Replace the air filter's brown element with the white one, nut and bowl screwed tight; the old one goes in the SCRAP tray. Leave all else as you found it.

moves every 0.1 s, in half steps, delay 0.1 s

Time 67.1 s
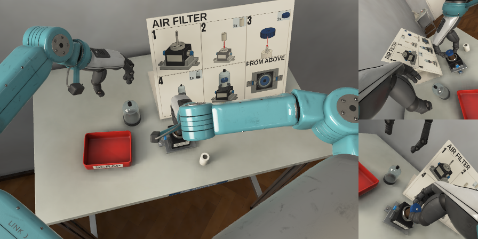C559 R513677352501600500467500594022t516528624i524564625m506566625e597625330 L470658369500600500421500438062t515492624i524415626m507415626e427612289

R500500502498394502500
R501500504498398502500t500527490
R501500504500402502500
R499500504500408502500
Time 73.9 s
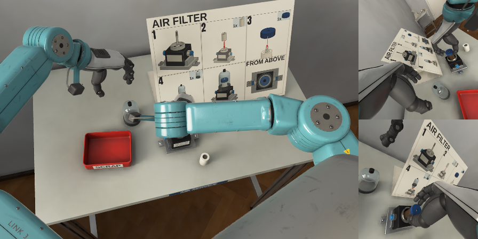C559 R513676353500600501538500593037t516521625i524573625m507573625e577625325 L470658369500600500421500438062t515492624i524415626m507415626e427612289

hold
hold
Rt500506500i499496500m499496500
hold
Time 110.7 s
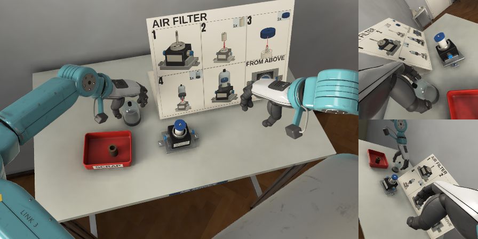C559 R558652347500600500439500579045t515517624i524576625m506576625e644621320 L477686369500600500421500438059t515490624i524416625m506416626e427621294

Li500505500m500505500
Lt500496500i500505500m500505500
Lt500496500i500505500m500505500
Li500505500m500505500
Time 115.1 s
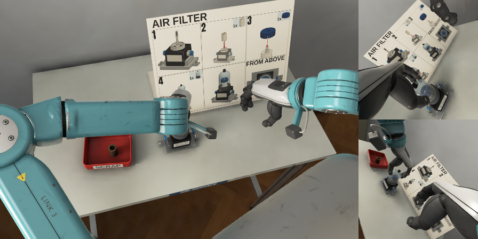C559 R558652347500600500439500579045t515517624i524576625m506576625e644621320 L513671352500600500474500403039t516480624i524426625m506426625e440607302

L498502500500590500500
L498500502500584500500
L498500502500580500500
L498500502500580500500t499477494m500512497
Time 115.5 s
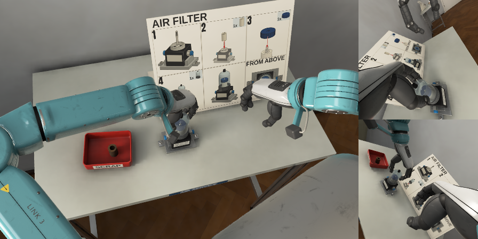C559 R558652347500600500439500579045t515517624i524576625m506576625e644621320 L513671352500600500423500436039t517480624i524426625m506426625e434612299

L498502502500582500500
L498502502500590500500
L498500502498590500500e536514537
L498496502498560498500
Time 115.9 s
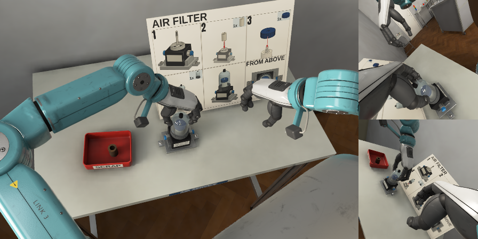C559 R558652347500600500439500579045t515517624i524576625m506576625e644621320 L513671352500600500400500493039t517480624i524425626m506426626e438619305

L500494502500524500500
L498494500
hold
hold
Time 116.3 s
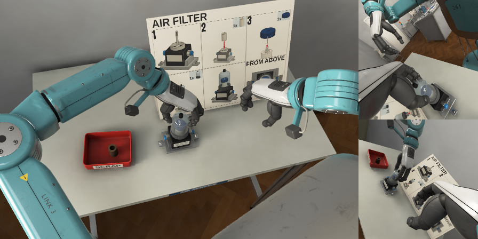C559 R558652347500600500439500579045t515517624i524576625m506576625e644621320 L513671352501600500400501504039t517480624i524425626m506426626e439619306

L506498501t499489498i499507499m500506498
L513500504500496500500t501500500i500501500m500501500
L526500527500484500500t500501500i500499500m500499500
L539502547500470500500i500497500m500497500
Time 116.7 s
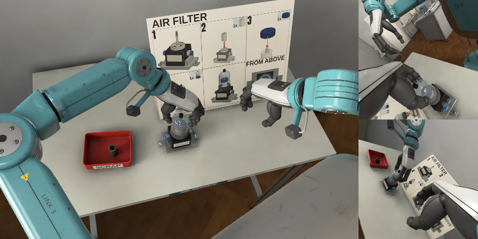C559 R558652347500600500439500579045t515517624i524576625m506576625e644621320 L514671354501600501400501499045t519486625i524426626m506427626e441618307

L557502542498462500500t498497499i500496500m500496500
L566502521498460500500i500496500m500496500
L557500490500458500500t503499500i500494500m500493500e523464503
L538500468500458500500m500495500e504460487
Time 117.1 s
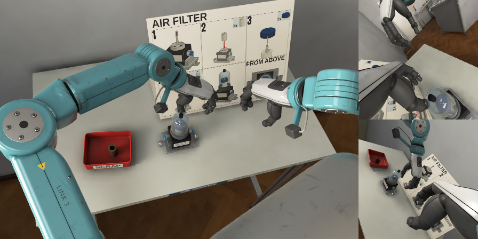C559 R558652347500600500439500579045t515517624i524576625m506576625e644621320 L526671360500600501404500471049t512485624i524421626m506421626e448613310

L508502454498458498500e488452471
L479506450498458498500t506506501e475460463
L451508467498458500500t505510501e458478458
L434508491500460500500t501513501e454490458
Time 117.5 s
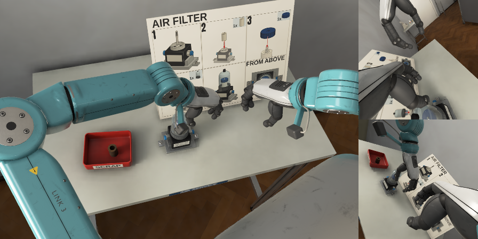C559 R558652346500600500439500579045t515517624i524576625m506576625e645621320 L524671352500600500416500445049t521482624i524418626m506418626e444605304

R498500502 L435506523500464500500t497512500
L448502546500470500500t493509500
L476502560498480500500t491502500
L506502560t491496500
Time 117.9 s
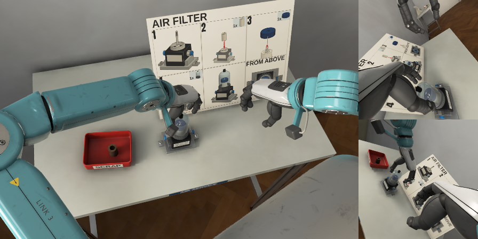C559 R558652347500600500439500579045t515517624i524576625m506576625e644621320 L514672359500600500430500429066t519499624i524418626m506418626e440605301

L534502544t493492500
L553502521t497489500e537506531
L557500492t501488500e526512525
L550500467t506490501e510516515
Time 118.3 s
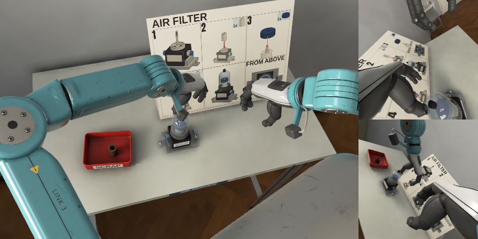C559 R558652347500600500439500579045t515517624i524576625m506576625e644620320 L522672365500600500430500429056t506489623i524418626m506418626e447607307

L527502446t509495501e492506497
L501506439t511502501e479494483
L468508448t510508501i500501500e459498469
L447508467500498500500t505512501
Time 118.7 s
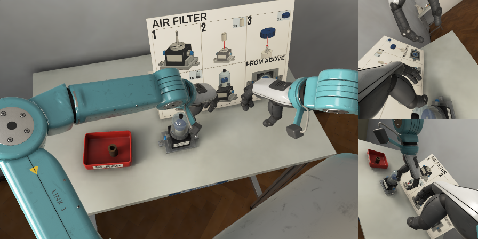C559 R559652347500600500439500579045t515517624i524576625m506576625e645621320 L524671355501600500430501429044t520477624i524418626m506418626e444607305

L439508499t499514501
L445506528500498500500t494513501
L463506554500488500500t490507500
L487506564498476500500t488499500
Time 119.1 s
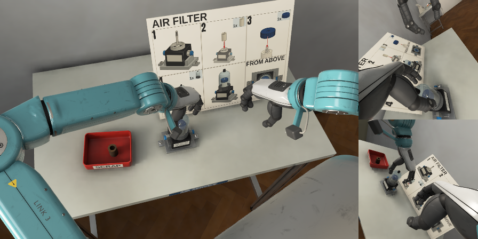C559 R558652347500600500439500579045t515517624i524576625m506576625e644621320 L514672358501600501432501426065t522499624i524419626m506418626e438609301

L516504558498468500500t490493500
L536500541500462500500t495490500e553482533
L546500512500460502500t500488500e541504533
Re500500500 L546502483500458500500t505489501e523536531
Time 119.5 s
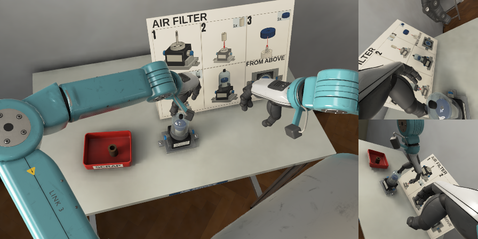C559 R558652347500600500439500579045t515517624i524576625m506576625e644621320 L518672367500600500452500412056t505489623i524419626m506418626e447608307

L529502460500458500500t510495501e511528519
L502504443500456500500t511503501e503506504
L470508444502456500500t509510501
L443508458502458500500t503514501
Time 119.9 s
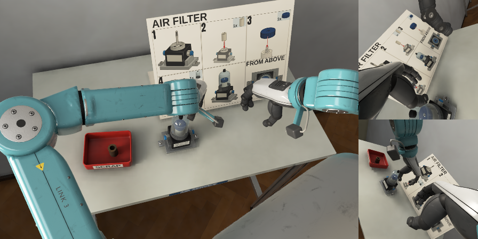C559 R559652347500600500439500579045t515517624i524576625m506576625e645621320 L520672358500600500479500402045t521478624i524419626m506418626e447610309

L427506486500458500500t497513501
L428504506498460502500t493511501
L467502497498474502500t486506500
L513500476t485498500
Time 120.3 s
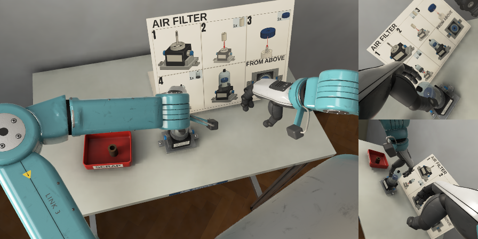C559 R558652347500600500439500579045t515517624i524576625m506576625e644621320 L509672356501600500505500400063t522496624i524419626m506418626e443609305

L529500476t489495500
Lt496495500
Lt500495500
L498500500
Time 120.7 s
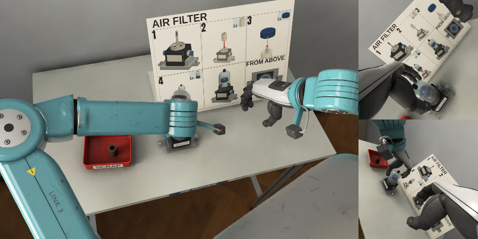C559 R558652347500600500439500579045t515517624i524576625m506576625e644621320 L513672353501600500505500400057t513490624i524419626m506418626e445608307

hold
Lt501495500i500505500m500505500
hold
Lt501495500i500505500m500505500
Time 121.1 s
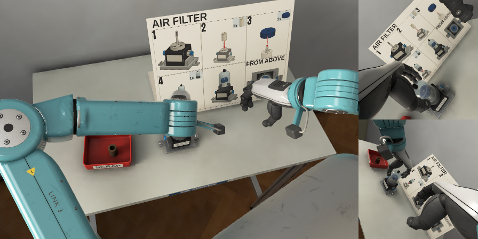C559 R558652347500600500439500579045t515517624i524576625m506576625e644621320 L513672352500600500505500400049t515486624i524422626m506422626e445607307

Lt500496500i500506500m500506500
Lt500496500i500506500m500505500
Lt500501500i500506500m500506500
Lt501494499i499504499m500503499
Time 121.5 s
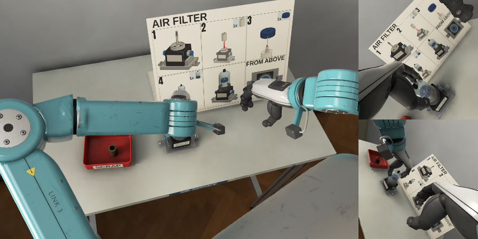C559 R558652347500600500439500579045t515517624i524576625m506576625e644621320 L513672353500600500505500400042t515484624i524427626m506427626e445607307

Lt502479496i498510498m500509497
Lt503464490i498517495m500515494
Lt504461487i498519494m500517493
L500500500500510500500t504461487i498521494m499519493e492508497
L500500500500530500500e472518488
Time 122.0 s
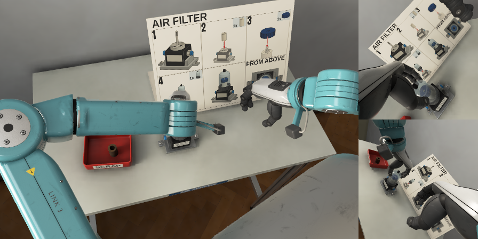C559 R558652347500600500439500579045t515517624i524576625m506576625e644620320 L513672352500600500503500400038t515482624i525428625m506428625e445608306

L500500500500546500500
L502500500500550500500i497521494
L502500500502552500500
L504500499502552500500t497461487
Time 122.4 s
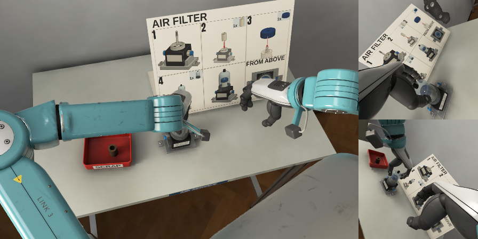C559 R558652347500600500439500579045t515517624i524576625m506576625e644621320 L513672353500600500470500405037t521481624i524428625m505430625e438611302

L504500497500546498500
L504500497500534498500t494461487m501516494
L504500497500524500500t492462487
L502500500500496500500
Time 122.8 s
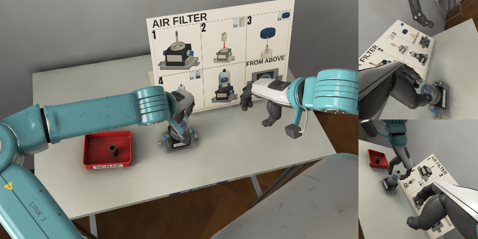C559 R558652347500600500439500579045t515517624i524576625m506576625e644621320 L512672353500600500448500414037t525481624i523427625m504431625e435613300

Lt488462486
hold
Lt488462486
hold
Lt491472492i499515496m501511496
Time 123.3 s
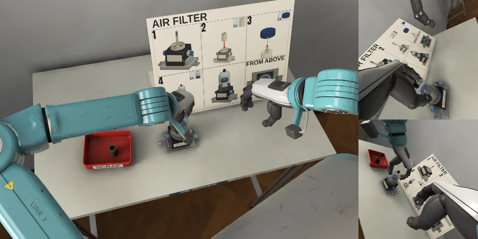C559 R558652347500600500439500579045t515517624i524576625m506576625e644621320 L513672353500600500454500411037t522481624i523427625m504431625e436612300

L500498500t497492499i500505499m501503499
Lt500501500i500499500m500499500
Lt500501500i500499500m500499500
L502498498t499501500i500498500m500498500
Lt499501500i500498500m500498500
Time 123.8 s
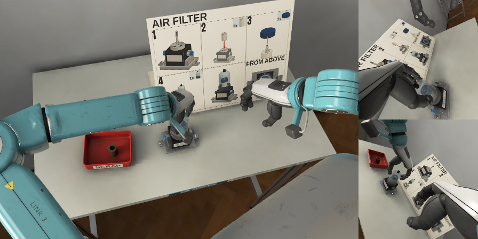C559 R558652347500600500439500579045t515517624i524576625m506576625e644621320 L513672353500600500453500412043t524484624i523425626m504428625e436612300

L500496500500500500500t497505500i500494500m500493500
L500482500500496500500t495509500i500490500m501486500
L500462500500492500500t494512500i500486500m502483500
L498436500500490500500t495508500i500491500m502489500e505472489
L492420499500488500500i500496500e502472486
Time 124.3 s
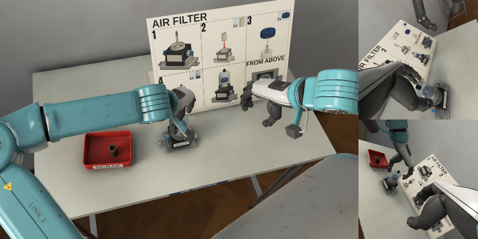C559 R558652347500600500439500579045t515517624i524576625m506576625e644621320 L513667353500600500456500410066t518494625i524412626m506412626e436608299

L471424494500488500500t498501500
L446438491500490500500
L421462487498490500500
L407482485498490500500
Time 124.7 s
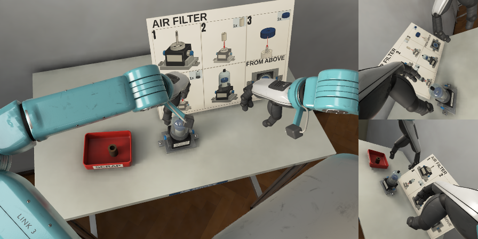C559 R558652347500600500439500579045t515517624i524576625m506576625e644621320 L505652351501600500463501407071t516496625i524410626m506410626e430605290

L403496484500490502500
L409498485500490502500e453534442
L428500488498488502500e463532455
L449502493498490500500
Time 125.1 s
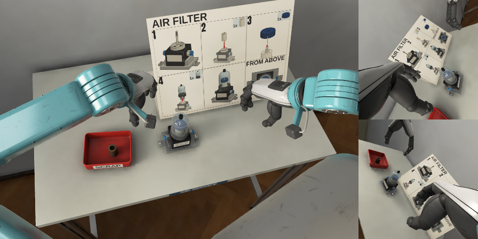C559 R558652347500600500439500579045t515517624i524576625m506576625e644621320 L485651348500600500470500405071t516496625i524410626m506410626e421612278

L473500498500494500500
hold
L500500500
hold
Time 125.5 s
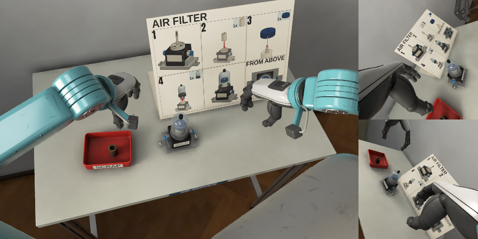C559 R558652347500600500439500579045t515517624i524576625m506576625e644621320 L480651347501600500474500403071t516496625i524410626m506410626e419613276

hold
hold
hold
hold
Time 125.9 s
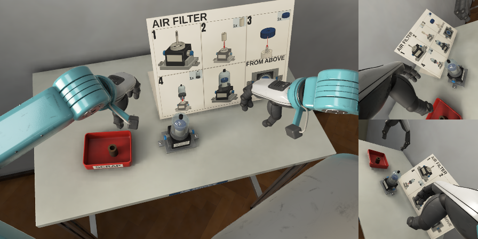C559 R558652347500600500439500579045t515517624i524576625m506576625e644621320 L481651347500600500474500403071t516496625i524410626m506410626e419613276

hold
hold
hold
hold
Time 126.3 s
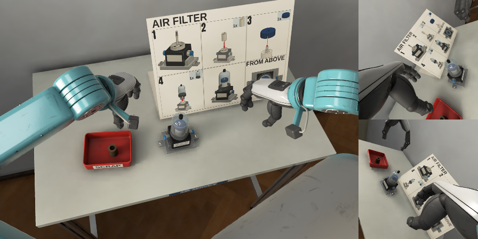C559 R558652347500600500439500579045t515517624i524576625m506576625e644621320 L481651347500600500474500403071t516496625i524410626m506410626e419613276

done
